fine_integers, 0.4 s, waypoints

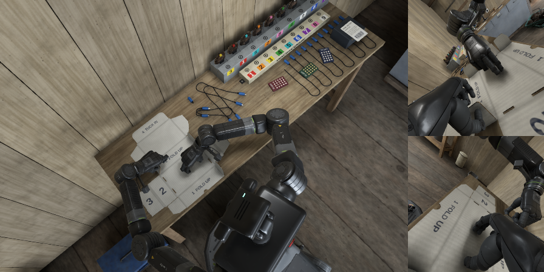R 420 -136 17, 1 0 -100, 30 95 1, 57, tips 14 6 125, 23 78 125, 6 78 125, -10 40 66, -21 39 59. L 543 -48 44, 2 -21 -98, 23 95 -20, 16, tips 17 -25 107, 17 -69 107, 6 -44 75, -10 -40 66, -22 -39 60. Base. Camera 6 135 1484, 29 -26 -92, -81 -59 -9
42030,-13564,1712,4740,30929,71,5728,1378,588,12452,2316,7839,12522,644,7793,12519,-962,4015,6600,-2124,3936,5933,54337,-4781,4366,3447,30575,-3225,1637,1720,-2490,10655,1719,-6890,10745,611,-4364,7465,-976,-4024,6630,-2166,-3863,5951,0,0,0

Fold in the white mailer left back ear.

41709,-14002,286,4686,31042,-54,4075,1586,1949,12410,2386,7821,12524,641,7413,12618,-973,4107,6520,-2127,3942,5901,53427,-8622,1583,3416,30564,-3108,1584,1699,-2593,10636,1717,-6901,10750,607,-4367,7475,-982,-4003,6685,-2147,-3857,5945,4,32,10
